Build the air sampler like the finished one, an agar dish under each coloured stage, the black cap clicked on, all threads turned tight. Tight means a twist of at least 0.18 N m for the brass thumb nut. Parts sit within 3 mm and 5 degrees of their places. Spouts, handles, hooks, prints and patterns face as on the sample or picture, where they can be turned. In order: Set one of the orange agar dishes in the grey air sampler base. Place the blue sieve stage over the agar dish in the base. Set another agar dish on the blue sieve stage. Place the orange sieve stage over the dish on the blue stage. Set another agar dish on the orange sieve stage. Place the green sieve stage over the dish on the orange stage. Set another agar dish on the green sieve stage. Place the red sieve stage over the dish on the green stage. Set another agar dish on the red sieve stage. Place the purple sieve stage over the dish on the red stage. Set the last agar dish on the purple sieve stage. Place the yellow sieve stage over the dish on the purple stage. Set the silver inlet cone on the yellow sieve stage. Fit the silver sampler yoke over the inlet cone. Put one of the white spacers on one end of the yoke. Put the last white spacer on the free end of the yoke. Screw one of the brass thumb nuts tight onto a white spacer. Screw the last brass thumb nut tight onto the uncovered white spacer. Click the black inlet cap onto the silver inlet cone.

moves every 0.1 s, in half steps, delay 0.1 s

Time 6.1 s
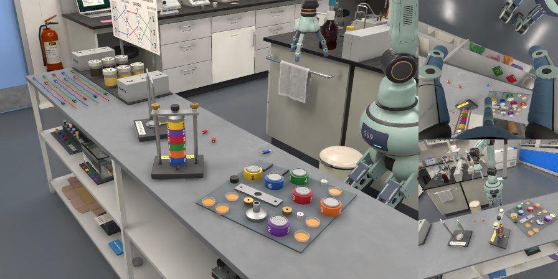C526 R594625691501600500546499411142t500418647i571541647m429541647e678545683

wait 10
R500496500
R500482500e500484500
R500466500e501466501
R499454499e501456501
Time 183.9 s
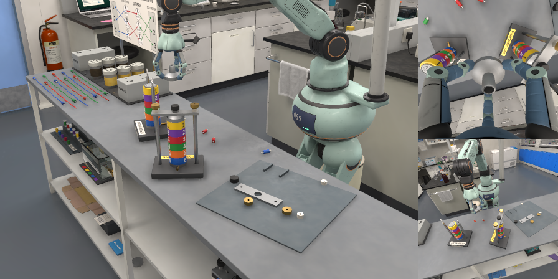C526 R462625637500600499476499403055t500465646i531518646m469518646e544553661

R444500587
R448500580
R453500571m513492496
R464500554
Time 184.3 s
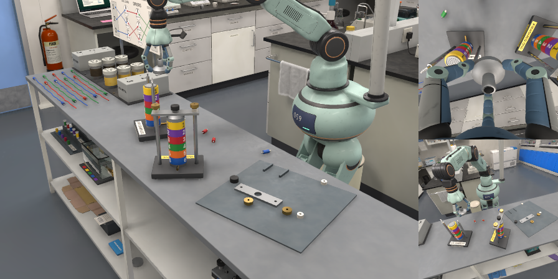C526 R450625655500600499476499403055t500465646i531518646m469518646e535562669

R477500536
R488500519
hold
hold
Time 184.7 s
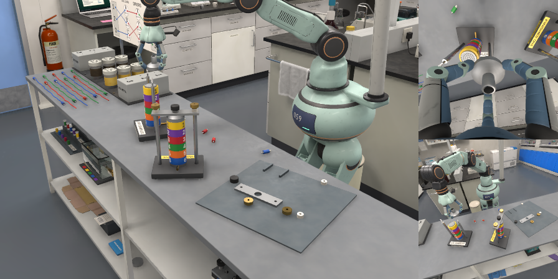C526 R446625662500600499476499403055t500465646i530518646m468518646e532567671

hold
hold
hold
B500495500
B500487500
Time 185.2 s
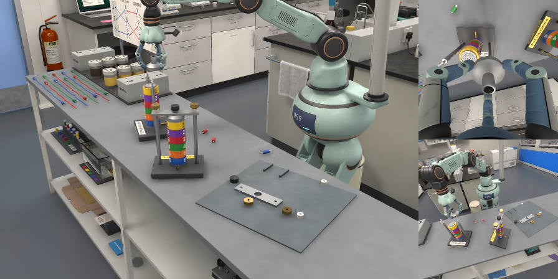C526 R446625662500600500476500403055t500465646i530518646m468518646e532566672

R499500504 B501479500
B501474500
B501473500
B500477500
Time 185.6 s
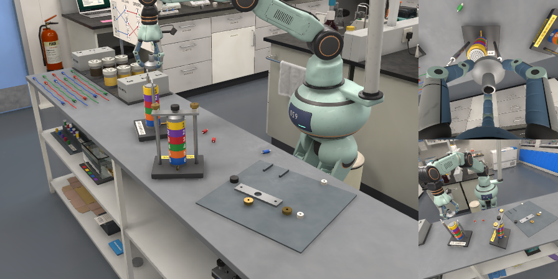C526 R441625671500600500476500403055t500465646i530518646m468518646e527566681

B500484500
hold
hold
hold
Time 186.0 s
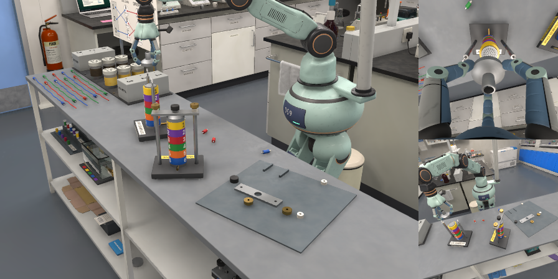C526 R438625676500600499476499403055t500465646i530518646m468518646e525566685

hold
hold
hold
hold
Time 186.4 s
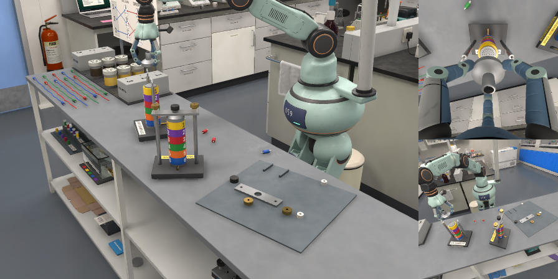C526 R439625675500600500476500403055t500465646i530518646m468518646e525566684

hold
R500514500
R500532500
R499550499
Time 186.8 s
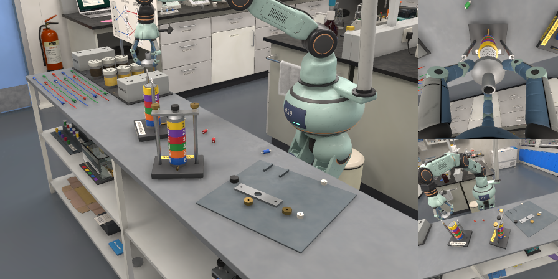C526 R439627675500600500476500403055t500465646i530518646m468518646e525566684

R500560497
R501554499
R500538500
R500520500i487492496m514493495
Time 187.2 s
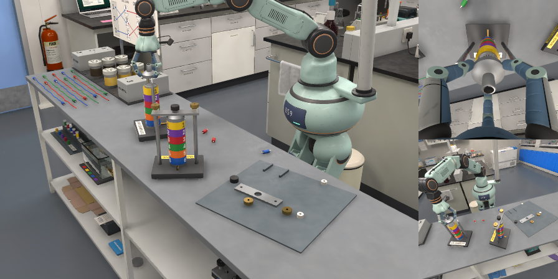C526 R439638675500600500476500403055t500465646i530518646m468518646e525567684

hold
hold
hold
hold
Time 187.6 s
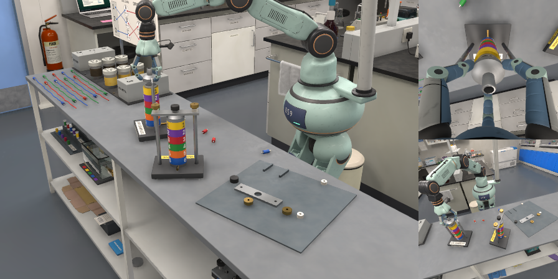C526 R439640675500600500476500403055t500465646i531517646m469518646e525567684

R499514501
R500526503497500500500
R500528503
R500520503
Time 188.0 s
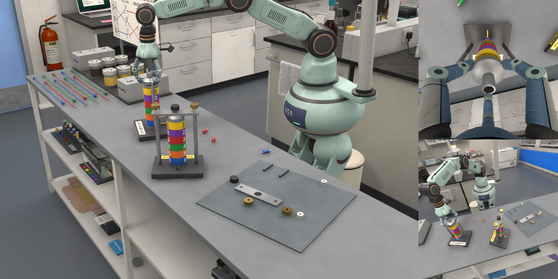C526 R439644675500600498476498403055t500465646i531517646m469518646e524568684

R500514500
R500510500
R500506500
hold
